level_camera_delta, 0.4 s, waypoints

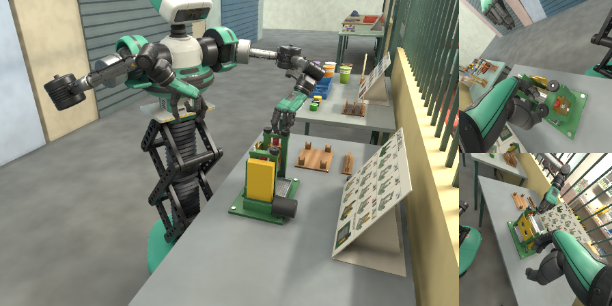R -129 374 999, 0 100 1, 95 0 32, 42, tips 15 18 124, 24 76 126, 6 76 125, -10 41 66, -21 39 59. L 191 467 1136, 0 100 0, 84 0 54, 29, tips 14 -32 120, 25 -76 127, 6 -76 126, -10 -40 66, -21 -39 60. Base. Camera 706, 0 44 90, 100 1 0

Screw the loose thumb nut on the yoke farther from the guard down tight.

R503499502500500500501t500500500i500500500r500500500l500500500 L509507506501462499522t502518505i499500499m500500500r500500499l500500500 B500501501
